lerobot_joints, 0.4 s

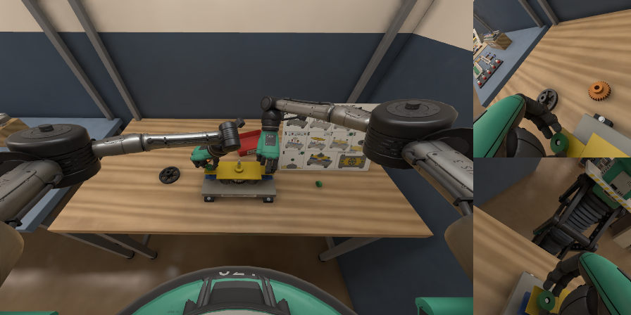R joints 84 18 -105 54 119 -100 -138, 463 -124 136, 0 -1 -100, -99 11 0, 24, tips 14 26 124, 24 65 125, 5 65 126, -10 43 56, -22 42 51. L joints 76 25 -95 96 48 -107 134, 465 106 138, 0 1 -100, -45 -89 -1, 25, tips 15 -26 124, 25 -65 126, 6 -65 126, -10 -43 56, -22 -42 51. Torso joints 370. Base. Head 0 47. Camera 90 0 606, 66 0 -75, 0 -100 0
{"right_j1.pos": 84.2, "right_j2.pos": 17.7, "right_j3.pos": -105.2, "right_j4.pos": 54.3, "right_j5.pos": 119.1, "right_j6.pos": -100.2, "right_j7.pos": -138.5, "right_grip.pos": 25, "right_thumb_x.pos": 13.9, "right_thumb_y.pos": 25.9, "right_thumb_z.pos": 124.1, "right_index_x.pos": 24.0, "right_index_y.pos": 65.4, "right_index_z.pos": 125.4, "right_middle_x.pos": 5.4, "right_middle_y.pos": 65.2, "right_middle_z.pos": 125.6, "right_ring_x.pos": -10.2, "right_ring_y.pos": 42.7, "right_ring_z.pos": 56.0, "right_little_x.pos": -22.0, "right_little_y.pos": 41.8, "right_little_z.pos": 50.6, "left_j1.pos": 75.5, "left_j2.pos": 25.0, "left_j3.pos": -94.9, "left_j4.pos": 96.1, "left_j5.pos": 48.3, "left_j6.pos": -107.4, "left_j7.pos": 134.2, "left_grip.pos": 26, "left_thumb_x.pos": 15.5, "left_thumb_y.pos": -25.7, "left_thumb_z.pos": 124.2, "left_index_x.pos": 24.7, "left_index_y.pos": -65.4, "left_index_z.pos": 125.9, "left_middle_x.pos": 5.9, "left_middle_y.pos": -65.1, "left_middle_z.pos": 125.8, "left_ring_x.pos": -9.9, "left_ring_y.pos": -42.9, "left_ring_z.pos": 55.6, "left_little_x.pos": -21.7, "left_little_y.pos": -41.6, "left_little_z.pos": 50.6, "t1.pos": 369.6, "forward.pos": 0.0, "left.pos": 0.0, "turn_left.pos": 0.0, "pan.pos": 0.0, "tilt.pos": 47.1}

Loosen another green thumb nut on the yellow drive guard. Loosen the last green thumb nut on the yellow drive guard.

{"right_j1.pos": 84.0, "right_j2.pos": 32.5, "right_j3.pos": -102.0, "right_j4.pos": 68.7, "right_j5.pos": 127.0, "right_j6.pos": -80.3, "right_j7.pos": -105.5, "right_grip.pos": 37, "right_thumb_x.pos": 15.0, "right_thumb_y.pos": 21.9, "right_thumb_z.pos": 124.1, "right_index_x.pos": 24.0, "right_index_y.pos": 71.4, "right_index_z.pos": 125.4, "right_middle_x.pos": 6.4, "right_middle_y.pos": 71.6, "right_middle_z.pos": 125.7, "right_ring_x.pos": -10.2, "right_ring_y.pos": 39.7, "right_ring_z.pos": 61.5, "right_little_x.pos": -21.0, "right_little_y.pos": 39.6, "right_little_z.pos": 57.1, "left_j1.pos": 81.9, "left_j2.pos": 38.0, "left_j3.pos": -102.7, "left_j4.pos": 111.5, "left_j5.pos": 39.3, "left_j6.pos": -84.4, "left_j7.pos": 105.3, "left_grip.pos": 37, "left_thumb_x.pos": 15.4, "left_thumb_y.pos": -22.1, "left_thumb_z.pos": 124.2, "left_index_x.pos": 23.7, "left_index_y.pos": -72.6, "left_index_z.pos": 124.9, "left_middle_x.pos": 5.9, "left_middle_y.pos": -71.8, "left_middle_z.pos": 124.8, "left_ring_x.pos": -9.9, "left_ring_y.pos": -40.6, "left_ring_z.pos": 63.2, "left_little_x.pos": -20.8, "left_little_y.pos": -39.4, "left_little_z.pos": 57.1, "t1.pos": 368.8, "forward.pos": 0.0, "left.pos": 0.1, "turn_left.pos": 0.0, "pan.pos": 0.0, "tilt.pos": 46.9}
